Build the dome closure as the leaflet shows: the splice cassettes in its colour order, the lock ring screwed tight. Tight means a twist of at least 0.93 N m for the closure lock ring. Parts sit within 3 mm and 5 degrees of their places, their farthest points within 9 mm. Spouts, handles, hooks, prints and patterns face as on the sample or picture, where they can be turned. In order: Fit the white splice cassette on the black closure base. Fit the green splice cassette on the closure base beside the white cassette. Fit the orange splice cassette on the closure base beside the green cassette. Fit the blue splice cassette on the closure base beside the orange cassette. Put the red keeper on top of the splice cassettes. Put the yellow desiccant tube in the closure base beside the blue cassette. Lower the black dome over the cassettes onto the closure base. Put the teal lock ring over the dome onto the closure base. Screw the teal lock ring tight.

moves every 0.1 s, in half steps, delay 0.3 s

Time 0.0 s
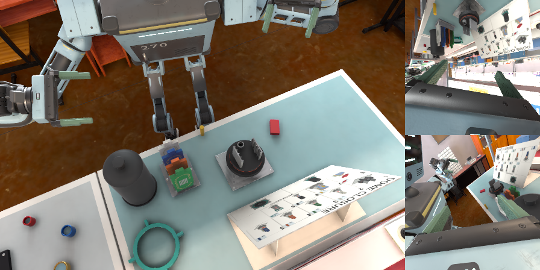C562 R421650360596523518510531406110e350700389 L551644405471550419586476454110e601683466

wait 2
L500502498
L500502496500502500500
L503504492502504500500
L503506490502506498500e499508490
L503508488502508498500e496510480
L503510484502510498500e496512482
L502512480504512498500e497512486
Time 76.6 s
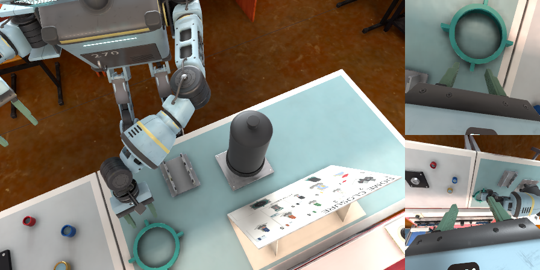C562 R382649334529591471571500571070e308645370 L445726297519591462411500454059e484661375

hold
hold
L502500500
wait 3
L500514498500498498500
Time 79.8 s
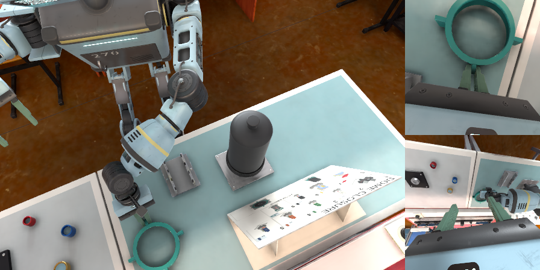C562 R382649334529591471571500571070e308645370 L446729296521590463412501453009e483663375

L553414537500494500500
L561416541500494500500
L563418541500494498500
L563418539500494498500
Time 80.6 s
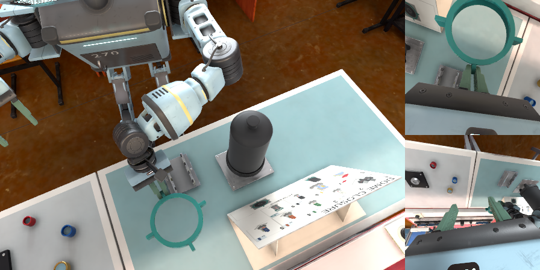C562 R382649334529591471571500571070e308645370 L467692310523590464416501446009e510640383

L563422543500492498500
L564422546500492498500
L564422550500494500500
L564430556500494500500
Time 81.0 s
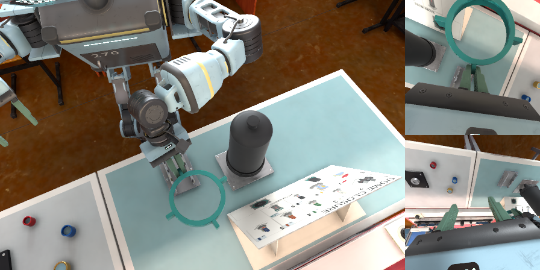C562 R382649334529591471571500571070e308645370 L481674320525590466419500442009e522631393

L563434564500492498500
L562446569500492498500
L560458577500494500500e550488568
L555476589500494500500
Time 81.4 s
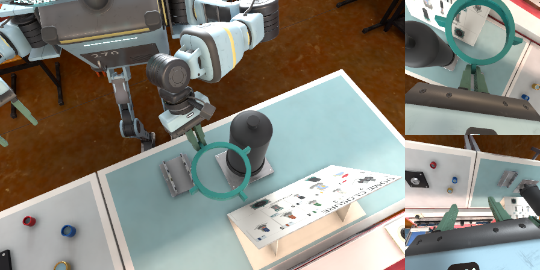C562 R382649334529591471571500571070e308645370 L497657335527591467422501437009e533626405

L550494595500492498500
L543520586500494498500
L532540567500496500500
L517548536
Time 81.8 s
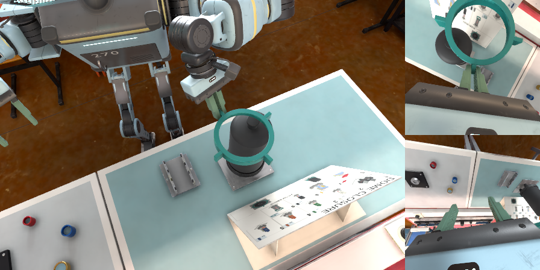C562 R382649334529591471571500571070e308645370 L508653352529590468425500434009e545626420

L505542510
L500526500
hold
hold
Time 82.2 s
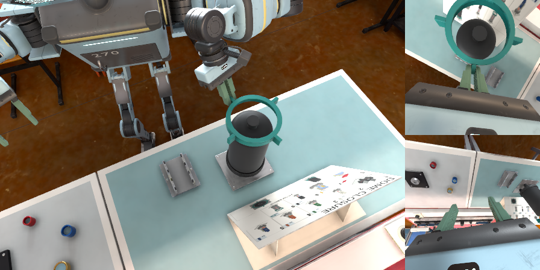C562 R382649334529591471571500571070e308645370 L512662361529591469426500432009e551633428

hold
L500510500498500498500
L500524500496498496500
L500534500496498496500
L500540500e506510504
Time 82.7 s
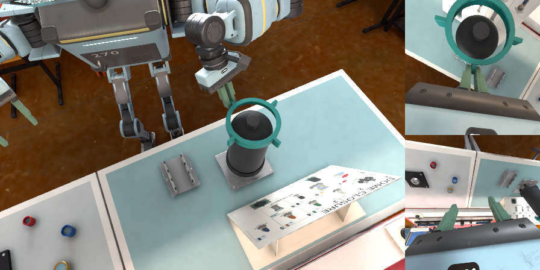C562 R382649334529591471571500571070e308645370 L512664361529590469426501432009e551633428

L500544502
L500546500
L500564500
L500578500
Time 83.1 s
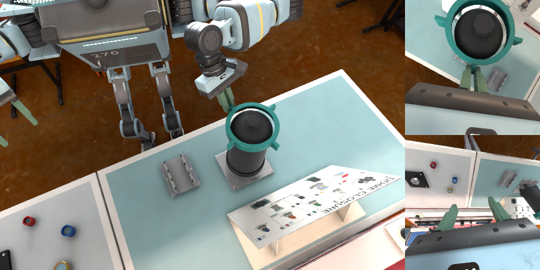C562 R382649334529591471571500571070e308645370 L512671361531590468427501432009e553636428

L502588500
L502592502e504528498
L500590502
L500586500
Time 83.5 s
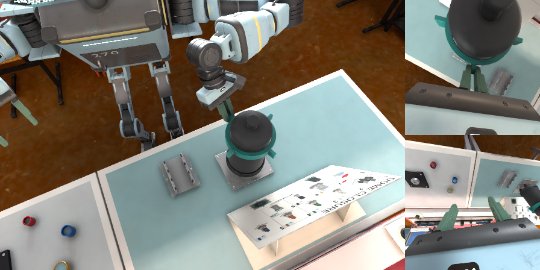C562 R382649334529591471571500571070e308645370 L512687361531589468427501432009e554643428

L500580500
L500568500
L500548500
L500534502
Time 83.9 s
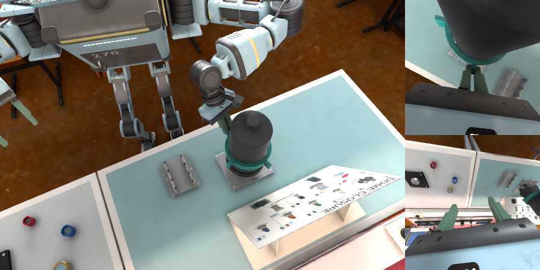C562 R382649334529591471571500570070e308645370 L513707361531589468427501432009e555650427

L500528502
L500524500
L500514500
hold
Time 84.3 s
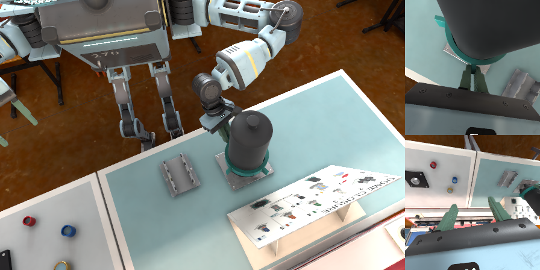C562 R382649334529591471571500571070e308645370 L513717361531589468427501432009e555654426

hold
L509504507500516500500
L517502513498530498500e518502550
L523500514498534498500e519498558
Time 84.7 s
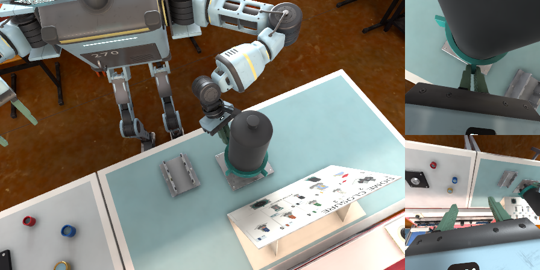C562 R382649334529591471571500571070e308645370 L513719361532589467427501432009e555654425

L523500512500532498500e517502558
L523500510500530498500
L521500510500532498500
L523500508500532498500
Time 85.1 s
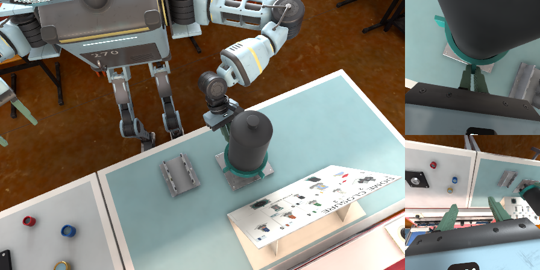C562 R382649334529591471571500571070e308645370 L516719363525588460414501449009e559655437

L524500506500532500500
L524500504500530500500
L524500504498530498500
L524500502498532498500
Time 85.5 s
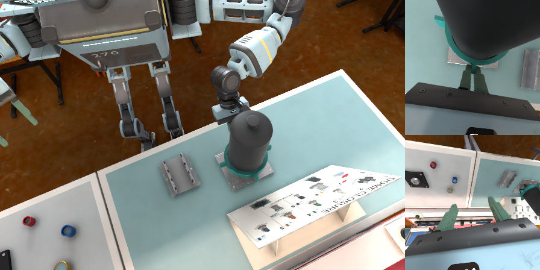C562 R382649334529591471571500571070e308645370 L521719365515589456404502472009e561657450

L522500500500530498500
L514498499500516498500
hold
L502500498498500500500
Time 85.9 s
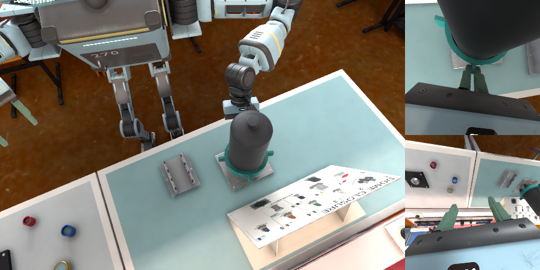C562 R382649334529591471571500571070e308645370 L526719366504589454400502496009e561659458

hold
hold
L500486500504494502510
L500472502508490505503
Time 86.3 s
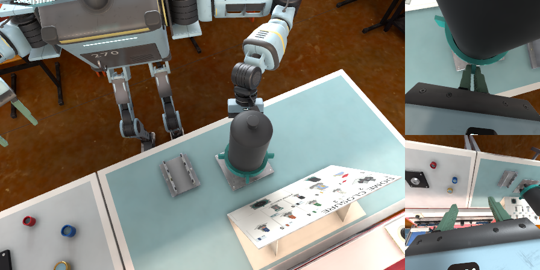C562 R382649334529591471571500570070e308645370 L527719366502589454400502501009e561659459

L496464502504482502500
L488464501502472500500
L472474498500466500500
L456486492500464500500
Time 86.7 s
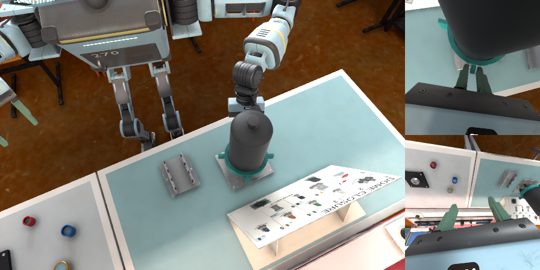C562 R382649334529591471571500571070e308645370 L527715366502590457400500496012e561658458

L451496484500464500500e488474423
L448500478500464500500e483472410
L450502472500462502500e474470403
L455502466500462502500e470478405
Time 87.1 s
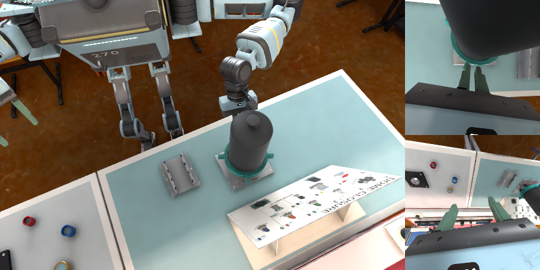C562 R382649334529591471571500570070e308645370 L520710365513590459404501471012e560654445

L461498459500464500500e466484409
L468500455502464500500e461486414
L476502450500464500500e458488422
L484500447500464500500e458488432
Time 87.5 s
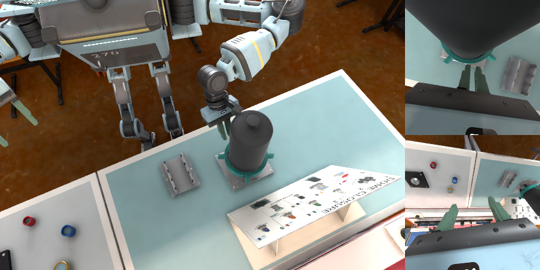C562 R382649334529591471571500571070e308645370 L508710357525590465418500442012e554649425

L492498447500464502500e461494442
L498500452500464500500
L504506458498464500500
L507516466500464500500
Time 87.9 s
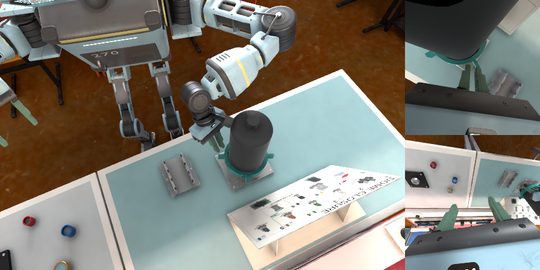C562 R382649334529591471571500570070e308645370 L504711347533590473435501424012e544647409

L505530484500464500500
L501542506500470500500
L499530532498496500500
L499510554498524500500
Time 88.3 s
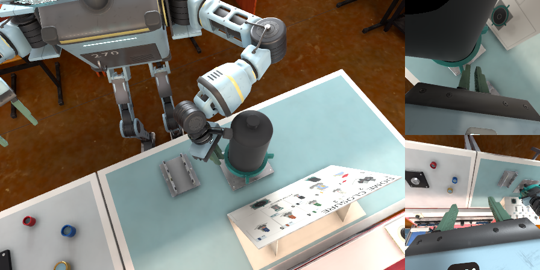C562 R382649334529591471571500570070e308645370 L505713339539590483459500409012e538649400

L507502565500538500500
L515500563500540500500e551494566
L525500558500538500500
L532500555502538500500
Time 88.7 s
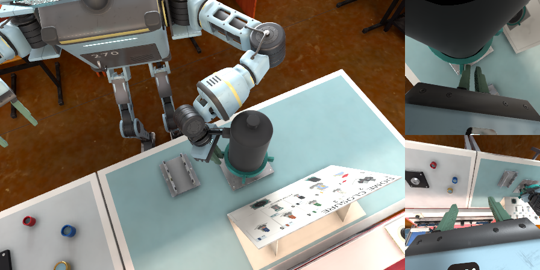C562 R382649334529591471571500571070e308645370 L505718347539590481456500410011e544651407

L538500549502538500500
L543500542500538500500
L549500536500538500500
L546498530500532498500
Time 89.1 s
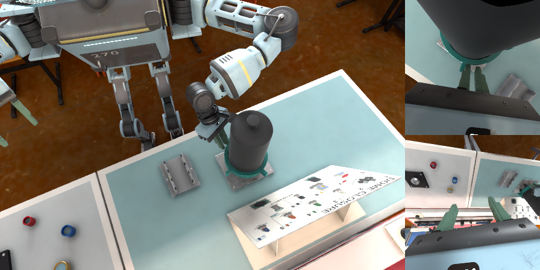C562 R382649334529591471571500571070e308645370 L512718360530590469429500430011e554652425

L515488511502504498500
L477476486502476500500
L455470464500464500500e470468407
L450472454500460500500e457464394
